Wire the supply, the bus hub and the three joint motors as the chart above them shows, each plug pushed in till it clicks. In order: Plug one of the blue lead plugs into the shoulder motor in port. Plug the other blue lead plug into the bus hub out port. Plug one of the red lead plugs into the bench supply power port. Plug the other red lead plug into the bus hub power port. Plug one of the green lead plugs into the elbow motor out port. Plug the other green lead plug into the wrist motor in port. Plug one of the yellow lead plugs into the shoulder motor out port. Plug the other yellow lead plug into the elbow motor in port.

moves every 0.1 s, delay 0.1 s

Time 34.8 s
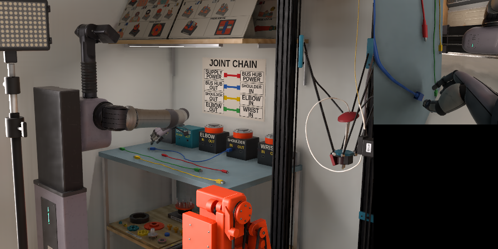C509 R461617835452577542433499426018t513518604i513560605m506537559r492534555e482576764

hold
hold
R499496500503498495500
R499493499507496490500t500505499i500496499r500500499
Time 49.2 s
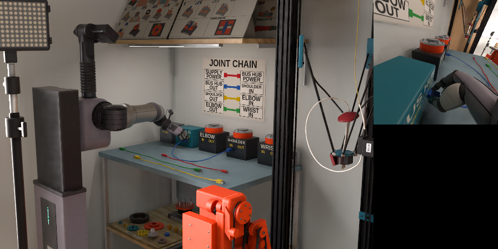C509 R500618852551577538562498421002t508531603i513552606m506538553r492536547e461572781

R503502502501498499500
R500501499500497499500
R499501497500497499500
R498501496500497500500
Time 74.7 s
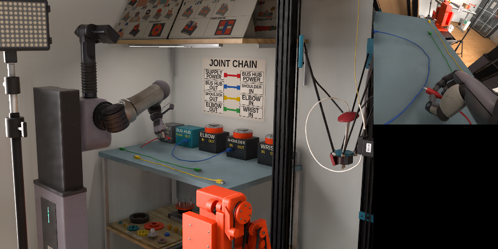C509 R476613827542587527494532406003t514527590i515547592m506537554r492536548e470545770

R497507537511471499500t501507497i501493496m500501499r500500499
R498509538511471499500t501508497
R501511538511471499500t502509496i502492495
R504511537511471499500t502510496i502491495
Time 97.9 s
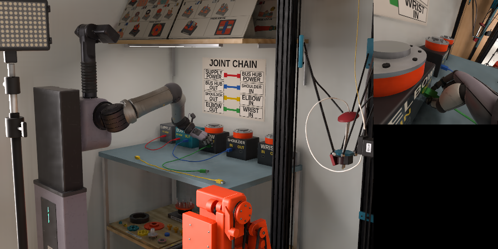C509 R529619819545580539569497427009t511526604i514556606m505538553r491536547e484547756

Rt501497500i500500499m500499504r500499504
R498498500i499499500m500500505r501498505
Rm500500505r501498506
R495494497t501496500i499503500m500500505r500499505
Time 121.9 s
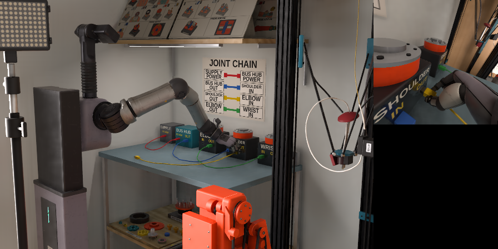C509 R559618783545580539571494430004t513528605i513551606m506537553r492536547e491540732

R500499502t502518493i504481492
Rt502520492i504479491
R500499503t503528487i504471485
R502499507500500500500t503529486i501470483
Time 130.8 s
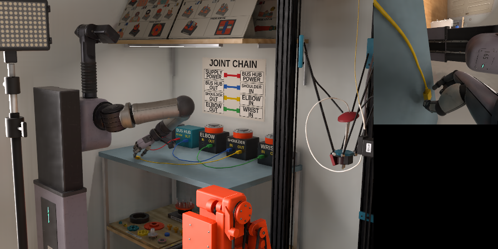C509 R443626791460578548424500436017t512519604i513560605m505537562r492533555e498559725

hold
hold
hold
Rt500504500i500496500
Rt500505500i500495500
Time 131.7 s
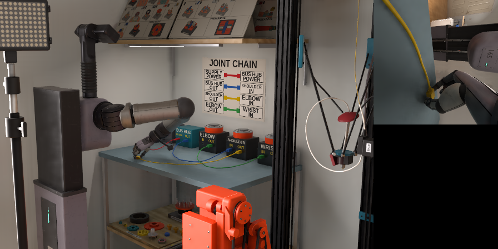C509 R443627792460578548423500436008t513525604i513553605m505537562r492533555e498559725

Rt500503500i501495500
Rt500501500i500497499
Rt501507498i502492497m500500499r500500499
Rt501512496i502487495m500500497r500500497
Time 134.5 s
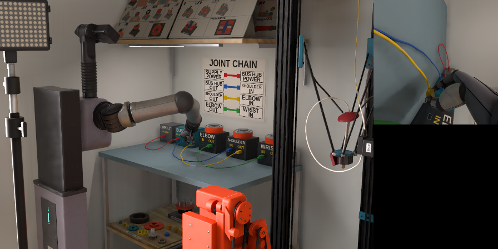C509 R509618820541579545426500567004t513527604i513550605m505537553r491535547e497552719

hold
R500500502
hold
hold
hold
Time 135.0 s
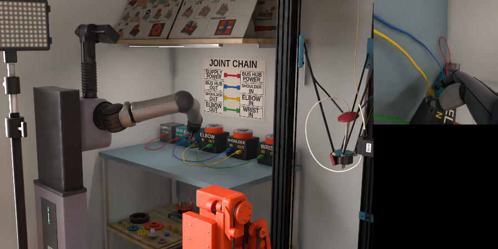C509 R510618821542579545427500569004t513527604i513550605m505537553r491535547e497552721

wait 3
R504500506499503500500
R508501511499506501500
R510501513499506501500
R510501512
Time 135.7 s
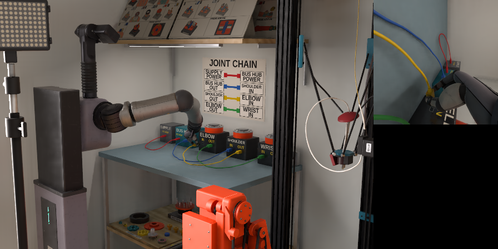C509 R512618824543580542431500572004t513527604i513550605m505537553r491535547e496551725

R509499509
R507499507
R505499506
R504499506
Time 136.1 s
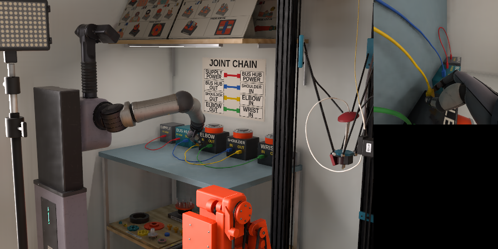C509 R515618827544580541432500573004t513527604i513550605m505537553r491535547e496553727

R503499505
R503499504e501506502
Re501505501
hold
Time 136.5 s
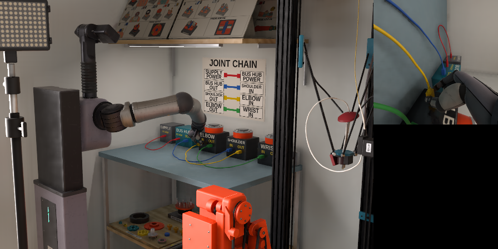C509 R516618828544580541432500573004t514527604i513550605m505537553r491535547e497555728

R501499502
hold
hold
hold
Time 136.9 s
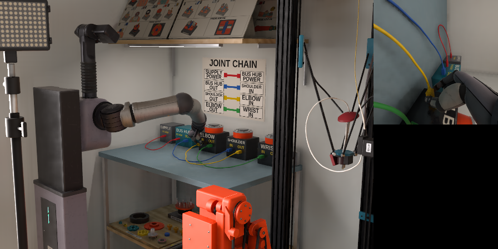C509 R516618828544580541432500573004t514527604i513550605m505537553r491535547e497555728

R503500503t501522491i504479491
R506500504500499499500t503530485i506472485r500501500
R508500505500498499500
R509500505500497500500t503530485i506470484
R510499505500497500500
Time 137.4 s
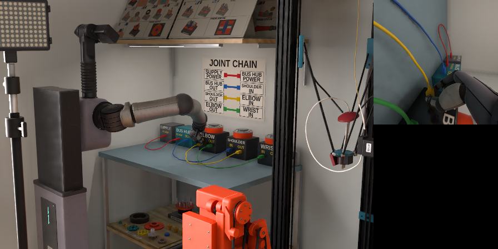C509 R517618829543580542430500572003t515528604i513550605m505537553r491536547e497557729

R510499505
R510500506500499499500
R510501507
Rt499527486i506469482r500500499
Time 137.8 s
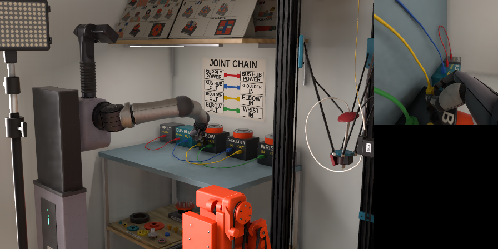C509 R518618829541580543428500569002t517529603i514551606m505537553r491536547e497559731

R508501506
hold
R508501506
hold
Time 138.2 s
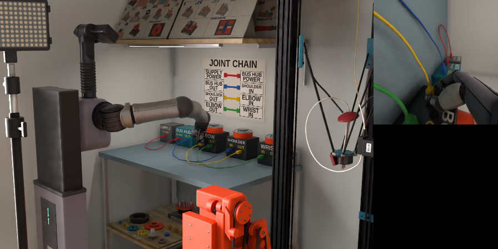C509 R519618830541580543428500569002t517529603i514551605m505537553r491536547e497559731

Rt500528486m500501499
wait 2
R503501503501502499500
R499501500501503499500
R497501498501504499500
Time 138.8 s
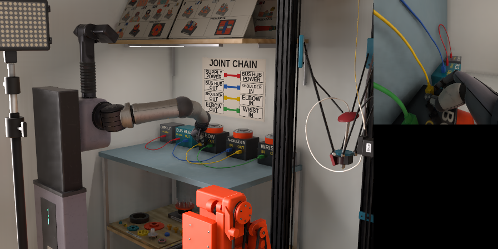C509 R519618830542580543429500570003t517529603i513551605m505538552r491536546e497558731

R495500497500504500500
R495500498
hold
hold
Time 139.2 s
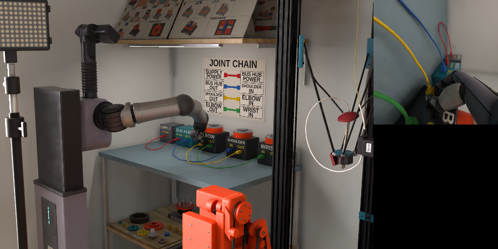C509 R519618830544580542431500572003t515529604i513550605m505538552r491536546e497556730

R497500499500500500500
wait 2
Rt501516494i503483493
R498500500t501500500i500499500
Rt500499500i500501500
Rt500498500i500502500
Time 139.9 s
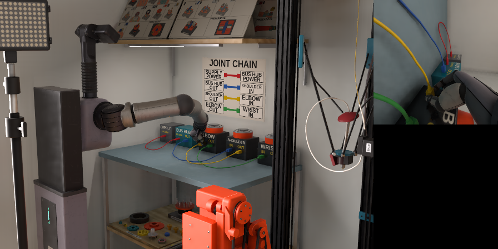C509 R518618830544580542431500572006t515527604i513552606m505538552r491536546e497557730

Rt500497500i500503500
R499499500i500503500
hold
Rt500498500m500500502r500499503
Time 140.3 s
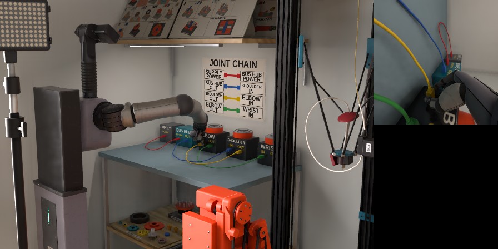C509 R518619830544580541431500572010t515524604i513555606m505538552r491536546e497557730

Rt499499500m500499505r500499504
Rm500497505r500499504
R499498500t498499501m500499504r500499505
hold
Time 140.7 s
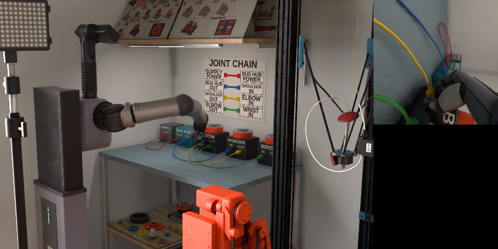C509 R518618830544580542431500572011t514523604i513556606m505536557r491535550e497557730

Rt499500500m500500502r501499504
Rm500500502
hold
Rm500500502r500500501
Rm500500502
R495493497t500492500i500508499
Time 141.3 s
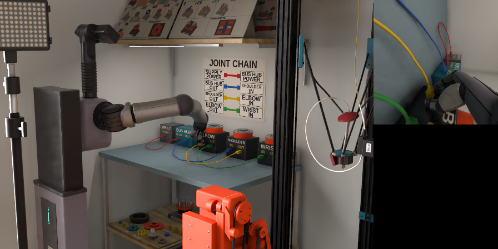C509 R518618830544580542431500572011t513523604i513556606m505536561r492534555e497556730

R489483491t500485500i500515499m500500502
R480471483i500514500
R470461474
R462457466
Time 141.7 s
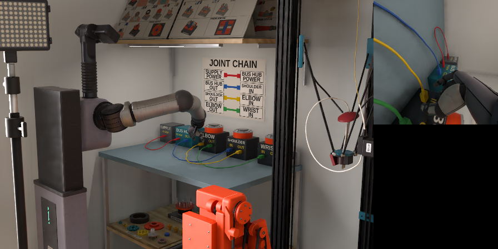C509 R513610825544580542431500572032t513509604i513570605m505536562r492534556e496548723

R456458460
R456462459
R459467462
R465473469
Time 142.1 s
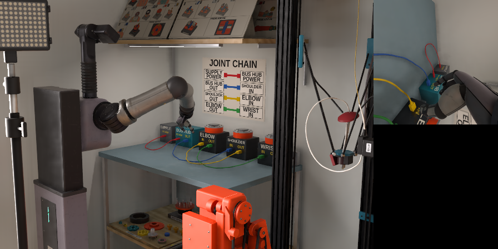C509 R499596811544579542431500572033t513508604i513571606m505536562r492534556e489534709

R472479475
R481486483
R489492491
hold
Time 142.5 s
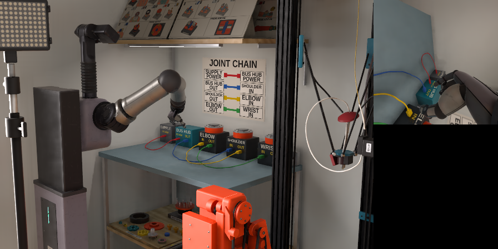C509 R491591804544580542431500572033t513508604i513571606m505536562r492534556e484529701

hold
hold
hold
hold
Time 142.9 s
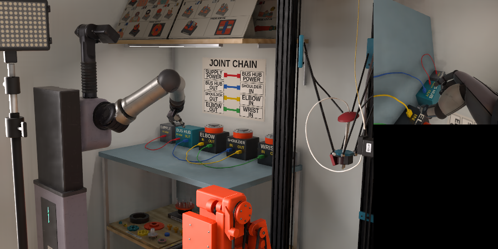C509 R491591804544580542431500572033t513508604i513571606m505536562r492534556e484529701

hold
hold
hold
hold
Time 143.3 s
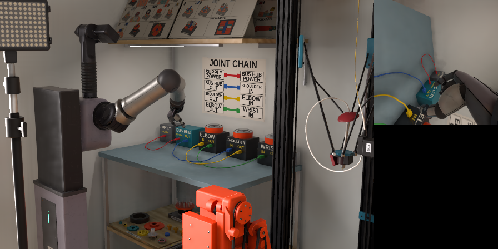C509 R491591804544580542431500572033t513508604i513571606m505536562r492534556e484529701

hold
hold
hold
hold
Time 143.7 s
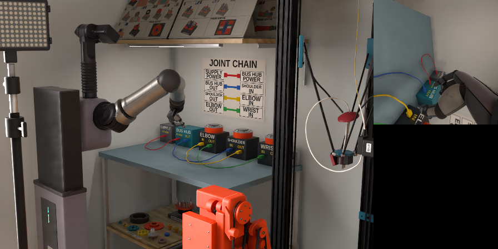C509 R491591804544580542431500572033t513508604i513571606m505536562r492534556e484529701

done
